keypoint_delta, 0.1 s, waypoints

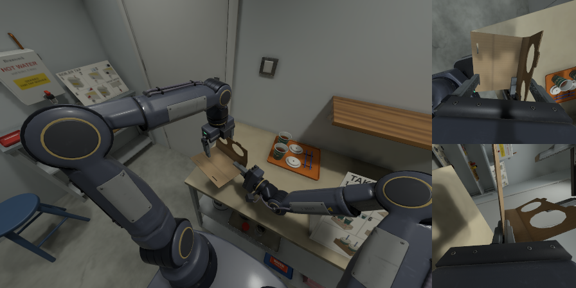R 89 524 393, -65 0 76, 13 -98 12, 1. L 15 406 400, 7 100 5, 76 -9 65, 108. Base. Camera 664, 0 70 71, 100 0 0

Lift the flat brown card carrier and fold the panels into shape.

R501500500497493499503505504 L482528485500497500507502506 B500500500
